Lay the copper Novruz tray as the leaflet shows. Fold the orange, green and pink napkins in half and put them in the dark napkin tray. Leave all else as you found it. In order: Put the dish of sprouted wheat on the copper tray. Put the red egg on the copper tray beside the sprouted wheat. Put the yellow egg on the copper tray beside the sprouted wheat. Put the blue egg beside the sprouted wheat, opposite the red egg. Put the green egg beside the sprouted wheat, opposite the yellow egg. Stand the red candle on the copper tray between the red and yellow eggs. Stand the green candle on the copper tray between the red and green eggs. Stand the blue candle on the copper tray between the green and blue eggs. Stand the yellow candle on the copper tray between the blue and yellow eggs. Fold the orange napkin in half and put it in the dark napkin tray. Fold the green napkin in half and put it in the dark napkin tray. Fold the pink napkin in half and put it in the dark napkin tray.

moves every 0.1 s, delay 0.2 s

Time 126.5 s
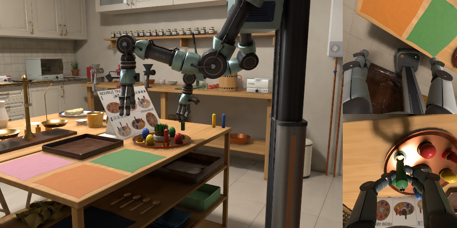C510 R513594692488599508447500415013t500485645i512515646m488515647e595511682 L458555554500600500508500600126t500575645i512426647m488426647e536512546

R501501499
hold
hold
hold
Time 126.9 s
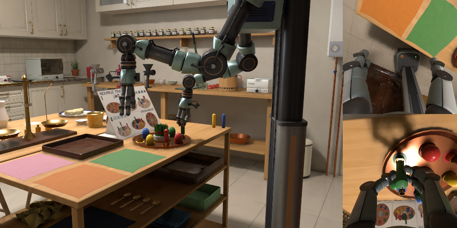C510 R513598693488599508447500415013t500485645i512515646m488515647e594512680 L459554554500600500508500600126t500575645i512426647m488426647e536513546

R501500500
hold
R500501500
R500502500500499501500
R501503500
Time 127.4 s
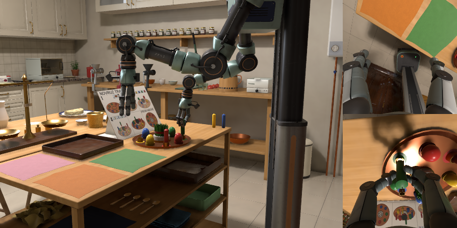C510 R513598693487599508447500415013t500485645i512515646m488515647e594512680 L458554554500600500508500600126t500575645i512426647m488426647e536512546

R502503500
R501503499
R500503499
R500503499
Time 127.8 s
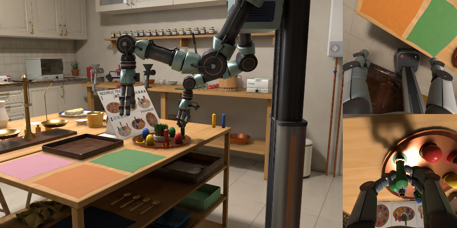C510 R513600693487599508447500415013t500485645i512515646m488515647e594512679 L458554554500600500508500600126t500575645i512426647m488426647e536512546

R501503499
R501503499
R501503499
R501503500
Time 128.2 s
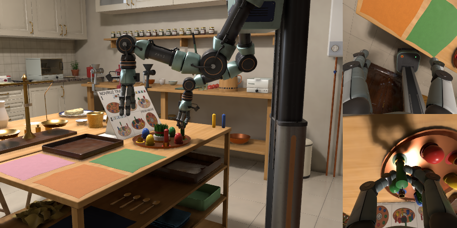C510 R512602693487599508447500415013t500485645i512515646m488515647e593513678 L458554554500600500508500600126t500575645i512426647m488426647e536512546

R501503500
R500503499
R501502499
R501502499
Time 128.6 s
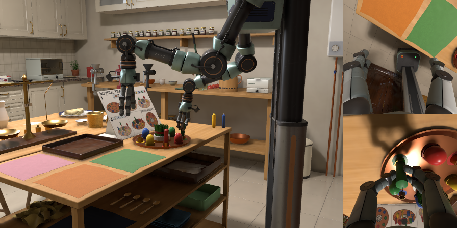C510 R512604693487599508447500415013t500485645i512515646m488515647e592513678 L458554554500600500508500600126t500575645i512426647m488426647e536512546

R501503499
R501503500
hold
R501499499
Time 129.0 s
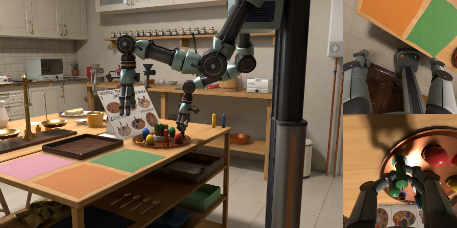C510 R512605693487599508447500415013t500485645i512515646m488515647e592514677 L458554554500600500508500600126t500575645i512426647m488426647e536512546

hold
hold
hold
hold
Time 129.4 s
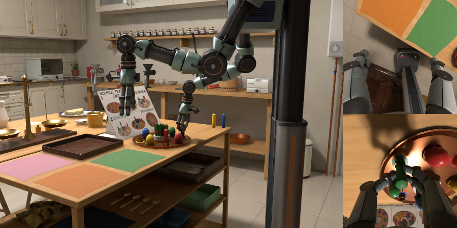C510 R512605693487599508447500415013t500485645i512515646m488515647e592514677 L458555554500600500508500600126t500575645i512426647m488426647e536512546

hold
Rt500507497i500495498m500494498
Rt500502500i500499500m500499500
Rt500499500i500501500m500501500
Rt500498500i500502500m500502500
Rt500497500i500504500m500504500
Rt500494500i500506500m500506500
Rt500488500i500512500m500512500
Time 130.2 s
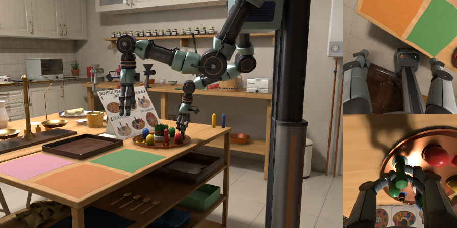C510 R512605693487599508447500415017t500483646i512517646m488517647e592514677 L458554554500600500508500600126t500575645i512426647m488426647e536512546

Ri500509500m500510500
Rm500506500
hold
hold
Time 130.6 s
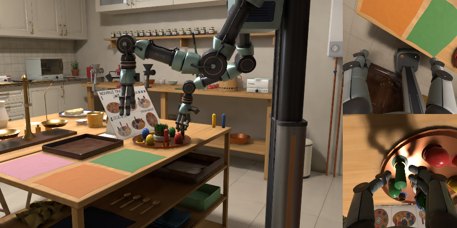C510 R512606693487599508447500415039t500472646i512527646m488527647e592514677 L458554554500600500508500600126t500575645i512426647m488426647e536512546

hold
R501495499
R501490499
R502482499
R503475499
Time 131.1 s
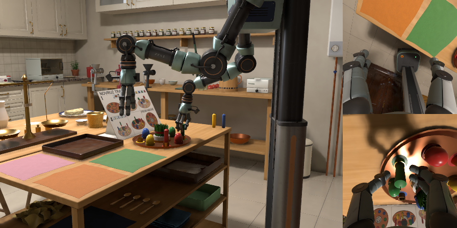C510 R512604693486599508447500415041t500470646i512528646m488528647e592514677 L458555554500600500508500600126t500575645i512426647m488426647e536512546

R503468500
R506466503i500501500
R512473510500502500500
R519481519500504499500m500501500
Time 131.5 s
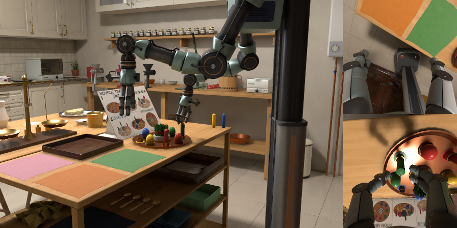C510 R513593693486599508447500415041t500470646i512528646m488528647e596511682 L458554554500600500508500600126t500575645i512426647m488426647e536512546

R524491525500505499500
R525497526500505500500t500499500
R525499527500504500500
R525499527500504500500i500501500m500501500
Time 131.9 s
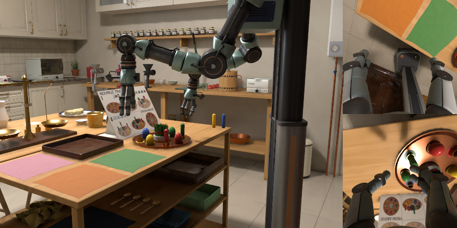C510 R521587702488599509443501418042t500470646i512529646m488529647e602501694 L458554554500600500508500600126t500575645i512426647m488426647e536512546

R526499527500505500500
R526499526500505500500
R525499526500504500500
R524499526500504500500t500499500i500501500
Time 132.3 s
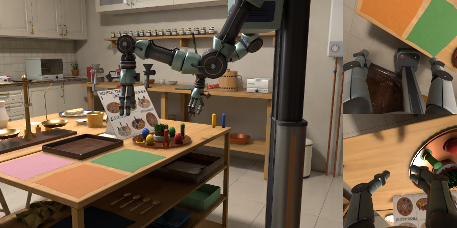C510 R532587714488599510437500422043t500470646i512529646m488530647e605487707 L458554554500600500508500600126t500575645i512426647m488426647e536512546

R525499526500504500500
R526499526500504500500
R526499526500503500500
R526499526500502500500
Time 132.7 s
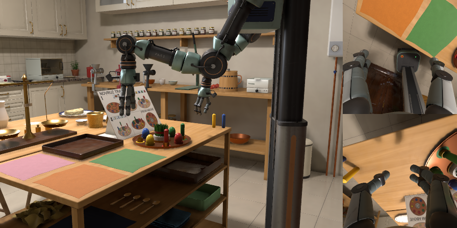C510 R542587725489599510433500426044t500469646i512530646m488530647e605474715 L458554554500600500508500600126t500575645i512426647m488426647e536512546

R526499525500502500500
R527499525
R527499525501501500500
R527499525t500499500m500501500
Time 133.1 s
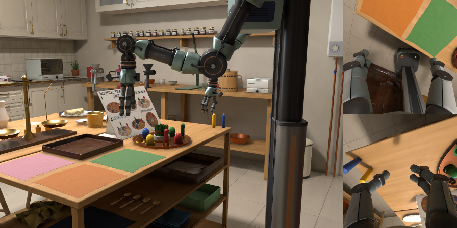C510 R553587737489599510430500429044t500469646i512530646m488530647e602463721 L458554554500600500508500600126t500575645i512426647m488426647e536512546

R527499525500501500500
R526499525
R527499525500501500500
R527499524
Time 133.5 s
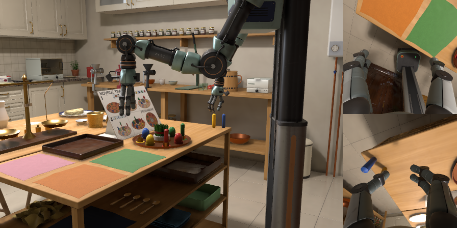C510 R564587748489599511429500430045t500468646i512530646m488530647e601458723 L458554554500600500508500600126t500575645i512426647m488426647e536512546

R527499524500501500500
R526499524
R523502522501501500500
R516505517
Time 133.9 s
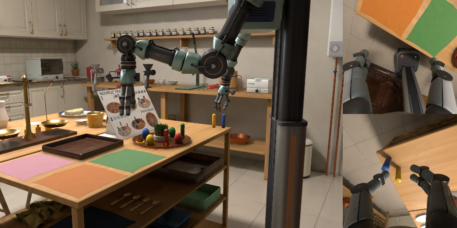C510 R576587760490599511428500431046t500468646i512530646m488530647e603459721 L458554554500600500508500600126t500575645i512426647m488426647e536512546

R509507509
R503507502
R501504500
hold
